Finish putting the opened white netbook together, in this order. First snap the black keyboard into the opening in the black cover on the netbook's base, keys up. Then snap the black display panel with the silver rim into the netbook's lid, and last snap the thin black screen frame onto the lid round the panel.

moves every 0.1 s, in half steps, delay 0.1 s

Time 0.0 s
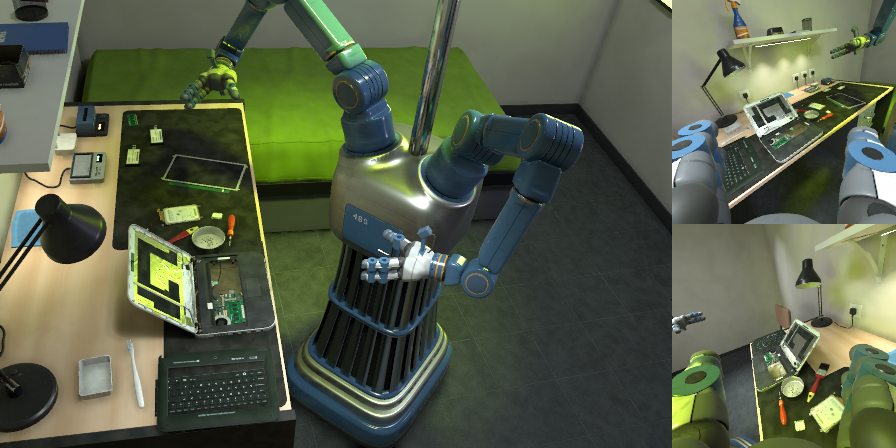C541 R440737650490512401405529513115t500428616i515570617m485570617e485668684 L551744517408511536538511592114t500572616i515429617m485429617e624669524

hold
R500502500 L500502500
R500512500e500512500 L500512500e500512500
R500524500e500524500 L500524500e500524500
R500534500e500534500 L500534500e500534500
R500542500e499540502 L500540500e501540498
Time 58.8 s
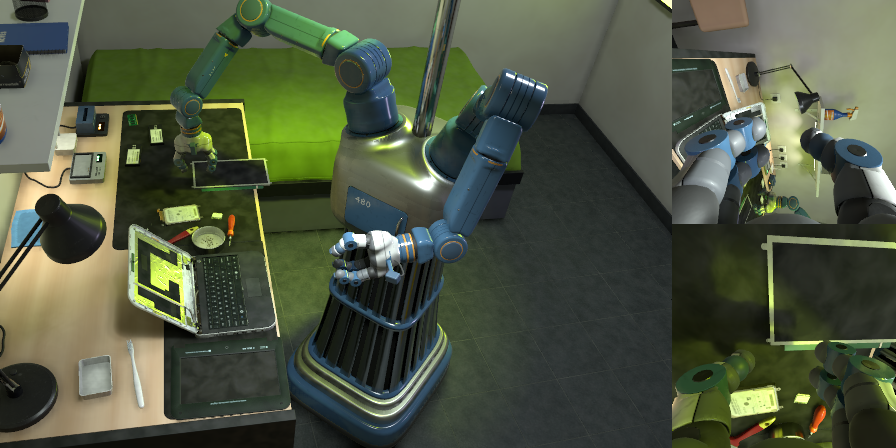C541 R426801657509600501598491517068t500453621i515545621m485543622e468692684 L529731496403520486480402499030t500527616i515474617m484475617e602649527

Ri500512497m500517496
Ri500508497
Rt500496498
R515492510500500509500t500502499i500497499m500496499
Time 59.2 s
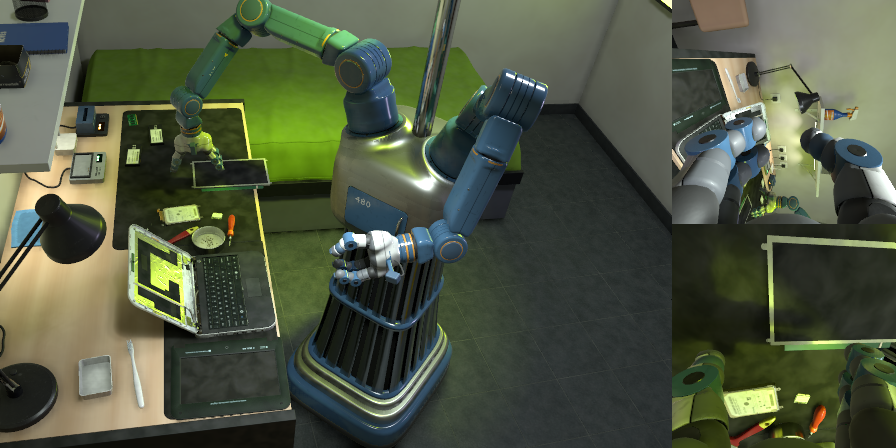C541 R426801657509600501598491516114t500431617i515567619m485569618e468692684 L529731496403520486480402499030t500527616i515474617m484475617e602649527

R542480523497500523500t500510499i500490499m500489499
R560472528495500529500t500511500i500489500m500489499
R561472526495500529500t500511499i500490499m500492498e535426520
R554478522496498527500t500510500i500489500m500491499e534446521
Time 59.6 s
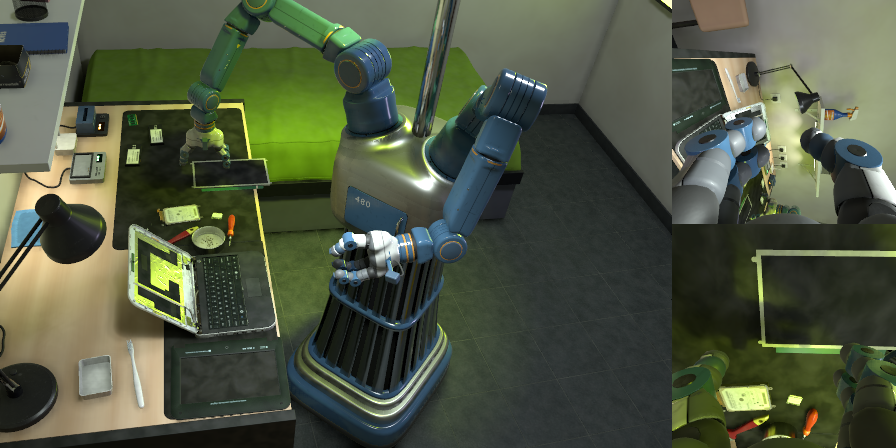C541 R433798661495600500598505516100t500438616i515560618m485560618e472680688 L529731496403520486480402499030t500527616i515474617m484475617e602649527

R555484520495498524500t500511500i500489500m500489500e549476549
R556486521493500523500t500511500i500488500m500488500e575506584
R555486525494500526500t500511500i500488500m500488500e591526596
R557490528496498531500t500511500i500488500m500489500e603538594
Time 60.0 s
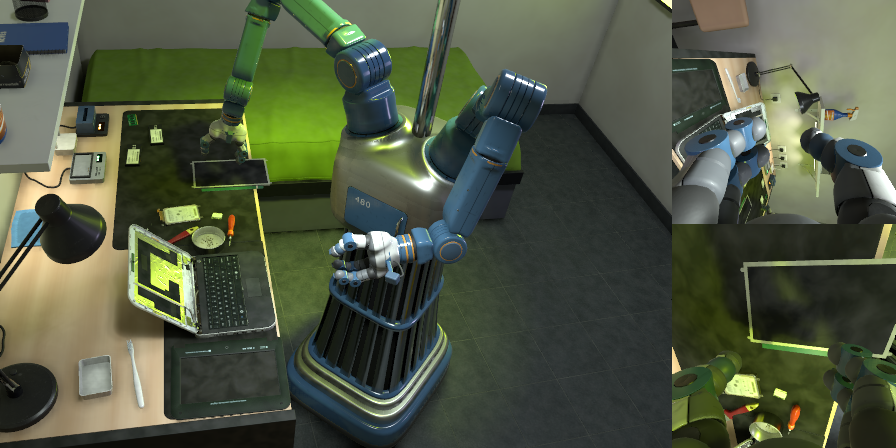C541 R446794665476597496596524517076t500450616i515548618m485549618e484675699 L529731496403520486480402499030t500527616i515474617m484475617e602649527

R559494529495498533500t500512500i500489500m500488500e604536578
R554500527496500531500t500502500i500498500m500498500e565516541
R548504524497498530500t500501500i500499500m500499500e523498512
R549510522495498529500t500504500i500496500m500495500e510502507
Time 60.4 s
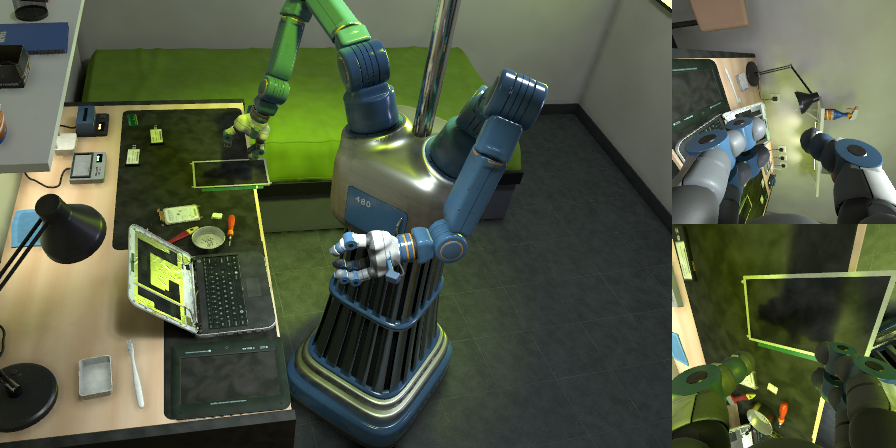C541 R458793672455589492587546516054t500461616i515537618m485538618e503680714 L529731496403520486480402499030t500527616i515474617m484475617e602649527

R558516527494498530500t500504499i500497499m500497499e517522515
R565522530492498534500t500502500i500498500m500498500e521542521
R566526528494498535500t500502500i500499500m500499500e522562522
R565530527494498535500t500504499i500497499m500497499e525574521
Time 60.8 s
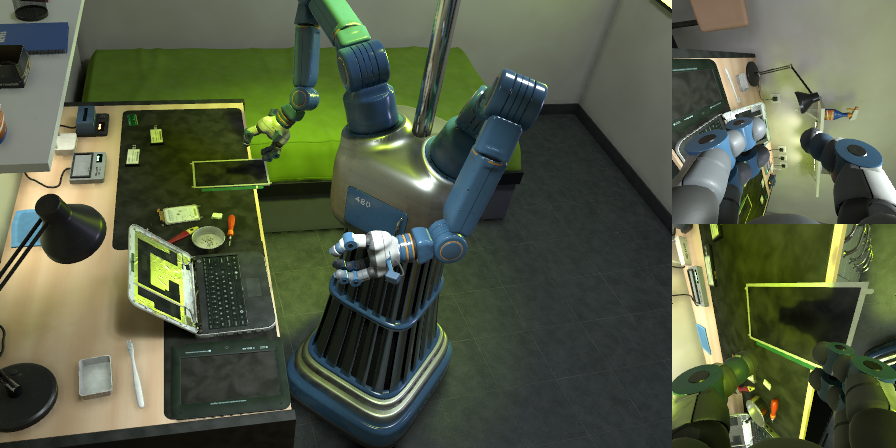C541 R471796678436576488575565514050t500463616i515535617m485536617e506685717 L529731496403520486480402499030t500527616i515474617m484475617e602649527

R566534528494498535500t500501500i500499500m500499500e527586518
R556528521495498529500t500501500i500499500m500498500e523576512 Le500502500
R529512510497498514500e513538504
Re504510500
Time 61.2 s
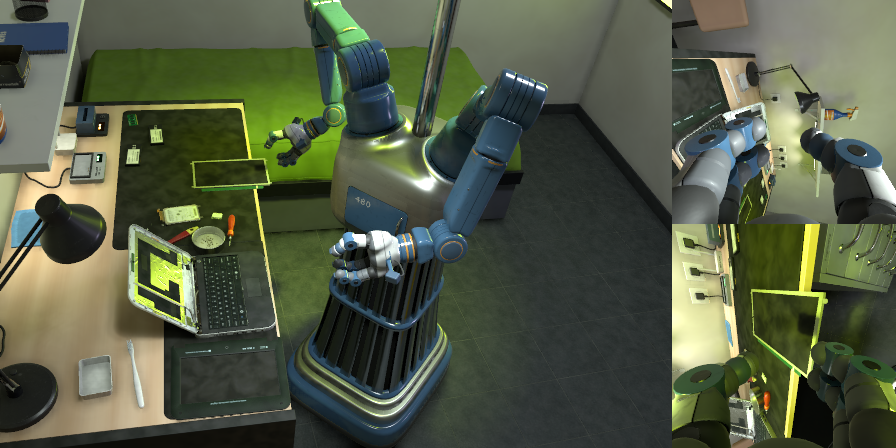C541 R484802683421559485558580512046t500465616i515534617m485535617e512702720 L529731496403520486480402499030t500527616i515474617m484475617e602649527

R498500499500500500500
hold
hold
hold
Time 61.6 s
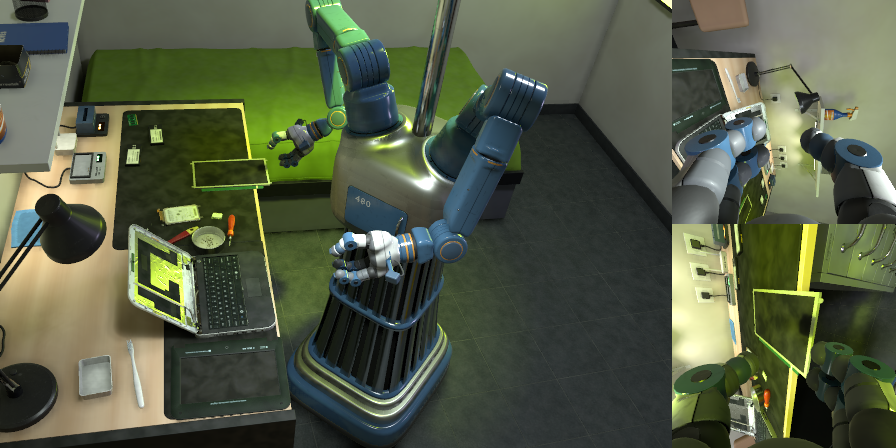C541 R486803683419556484555583511046t500465616i515534617m485534617e512703721 L529731496403520486480402499030t500527616i515474617m484475617e602649527

R497528501499500511500e490548493
R493556501496500521500e479590483
R487562498494500521500e480596477
R483552498496500518500e481576475
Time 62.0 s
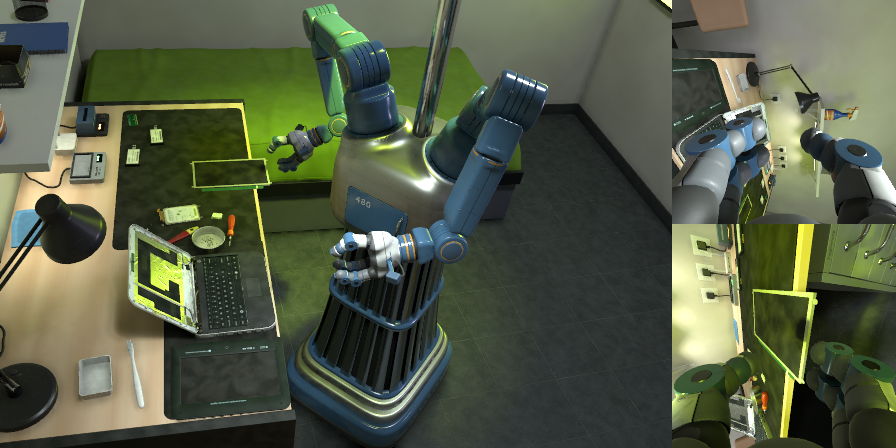C541 R485809684415549483548587510046t500465616i515534617m485534617e510713719 L529731496403520486480402499030t500527616i515474617m484475617e602649527

R474538494498500513500e471556472
R468526493498502508500e463538471
R463520493499502506500e461524472
R463516493500500504500e473520478
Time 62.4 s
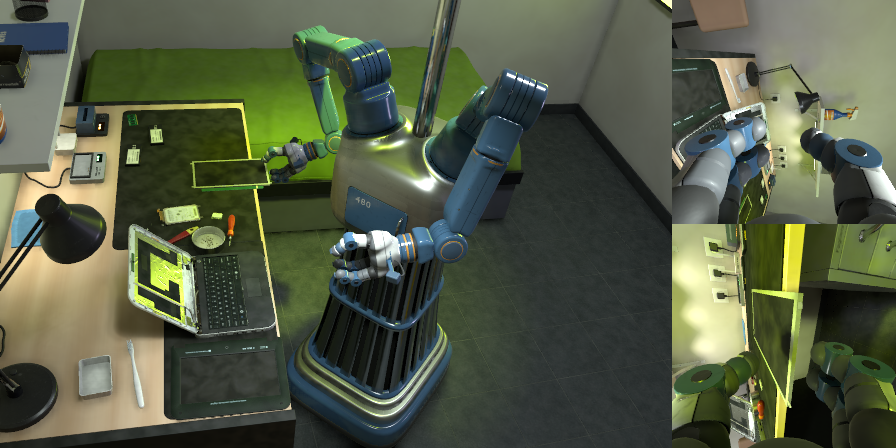C541 R480818683410540482539592508046t500465616i515534617m485534617e504726713 L529731496403520486480402499030t500527616i515474617m484475617e602649527

R478510496e487510489
hold
hold
Rt500503500i500497500m500497500
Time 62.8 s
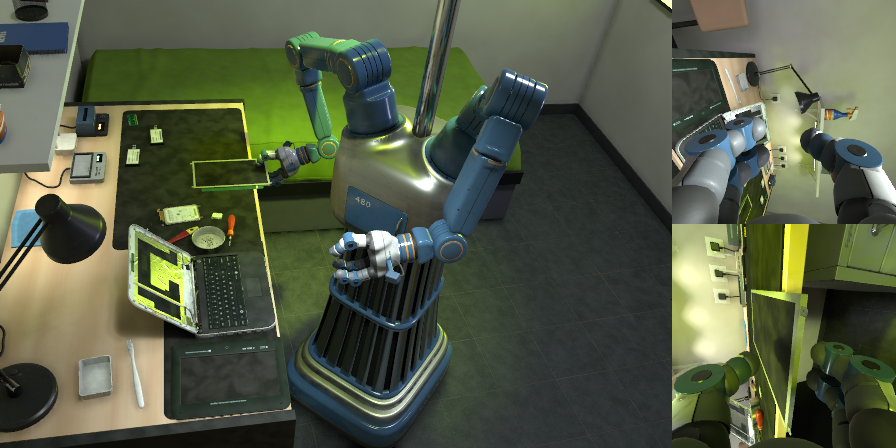C541 R475821682409538482537593508046t500465616i515534617m485534617e501729710 L529731496403520486480402499030t500527616i515474617m484475617e602649527

Rt500505500i500495500m500495500
Rt500505500
Rt500505500i500495500m500495500
Rt500505500i500495500m500495500
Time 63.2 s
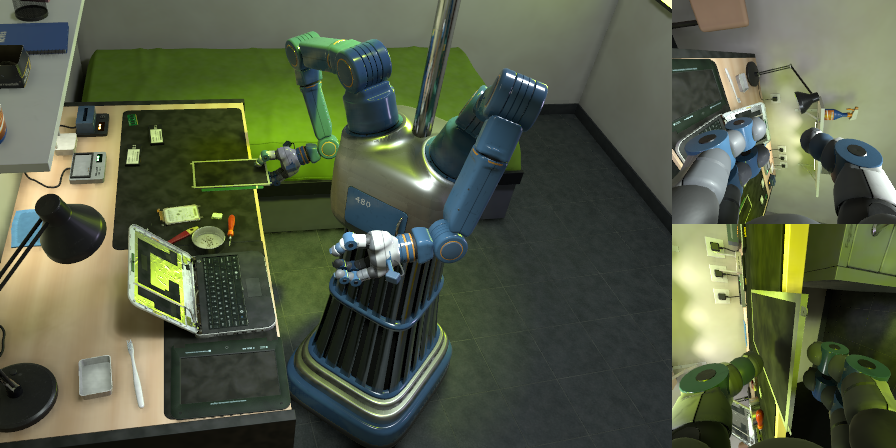C541 R475821682409538482537593508037t500470616i515530617m485530617e501729710 L529731496403520486480402499030t500527616i515474617m484475617e602649527

Rt500505500i500495500m500495500
Rt500505500i500495500m500495500
Rt500505500i500495500m500495500
Rt500505500i500495500m500495500
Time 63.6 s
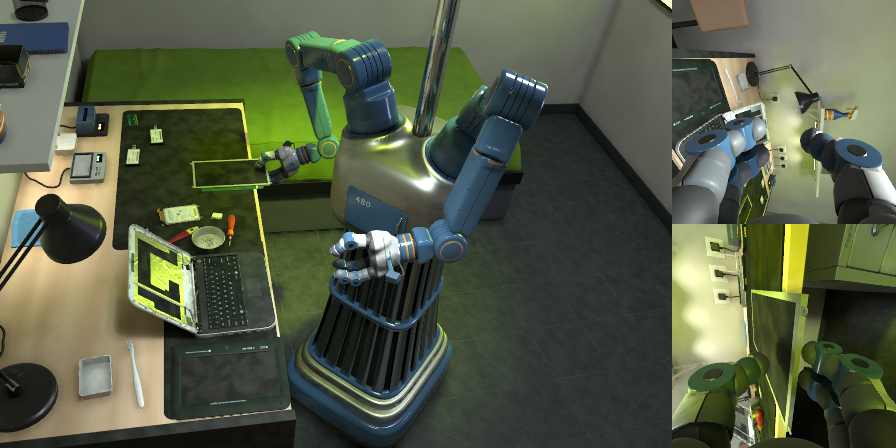C541 R475821682409538482537593508027t500475616i515525617m485525617e501729710 L529731496403520486480402499030t500527616i515474617m484475617e602649527

Rt500505500i500495500m500495500
Rt500506500i500495500m500495500
Rt500506500i500495500m500494500
Rt500506500i500494500m500494500
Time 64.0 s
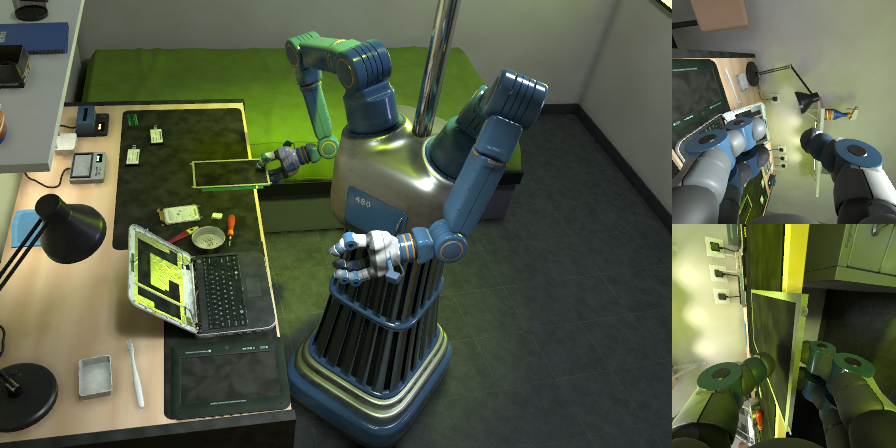C541 R475821682409538482537593508016t500481616i515520618m485520618e501729710 L529731496403520486480402499030t500527616i515474617m484475617e602649527

Rt500506500i500494500m500494500
Rt500506500i500493502m500493503
Rt500506500i500493502m500493502
Rt500503498i500496498m500495497
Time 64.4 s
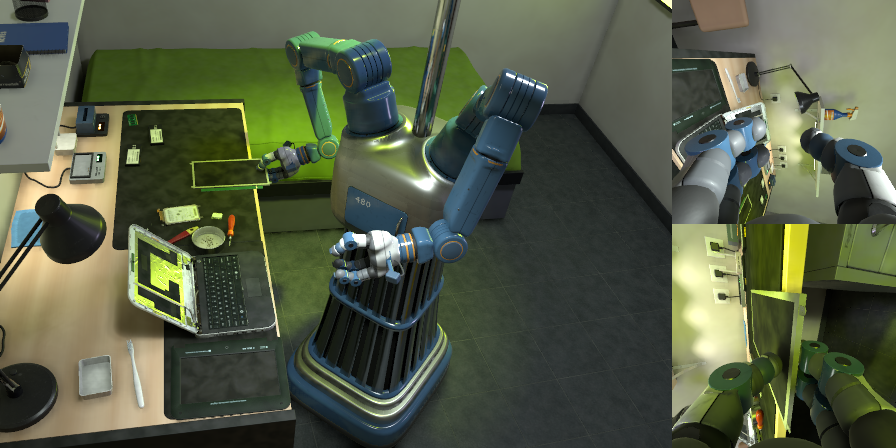C541 R475821682409538482537593508005t500487617i515515620m485515621e501729710 L529731496403520486480402499030t500527616i515474617m484475617e602649527

Rt500510493i500490491m500489490
Rt500518484i500484485m500483484
R500500500t500521480i500480482m500480482
Rt500518483i500480484m500480484
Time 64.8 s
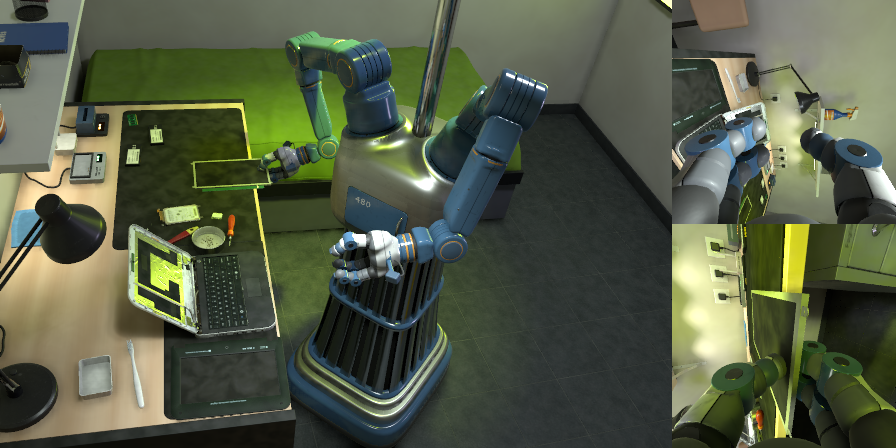C541 R475821682409538482537593508000t500492614i515513618m485513618e501729710 L529731496403520486480402499030t500527616i515474617m484475617e602649527

R500500500500500500500t500517485
hold
hold
hold
hold
R502500501
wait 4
R500498500500500500500
R500490500499500506500
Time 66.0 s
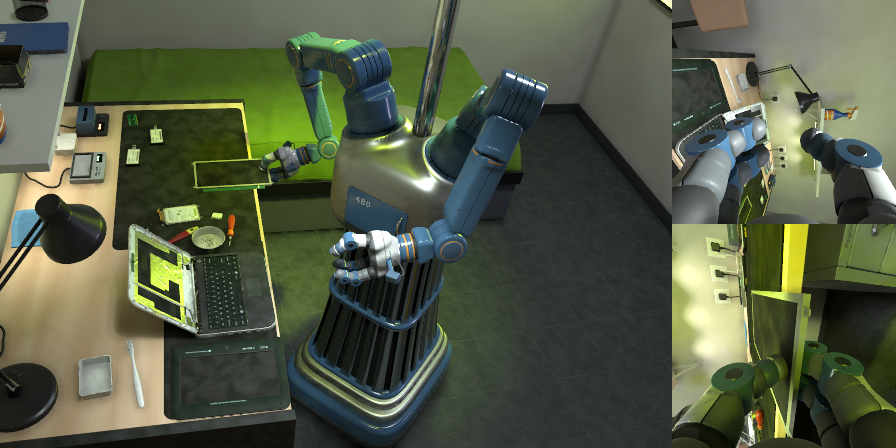C541 R475821682409537482537593508000t500492613i515513617m485513618e501729710 L529731496403520486480402499030t500527616i515474617m484475617e602649527

R500480500499500511500
R500476500498500513500
R500470500496500512500
R500464500496500512500
